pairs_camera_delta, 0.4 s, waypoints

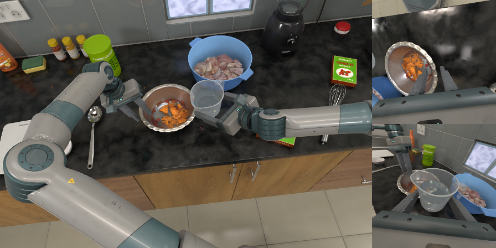R 76 -67 882, -58 -27 77, 68 -68 28, 94. L -161 -35 961, 36 42 83, -90 40 18, 41. Camera 858, -7 -52 -85

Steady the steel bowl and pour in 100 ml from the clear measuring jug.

R: position x=+46 y=+57 z=+32 rotation rx=-1.5 ry=+5.0 rz=+12.3 grip=-10 | L: position x=-2 y=-3 z=-7 rotation rx=+0.0 ry=+0.0 rz=+0.0
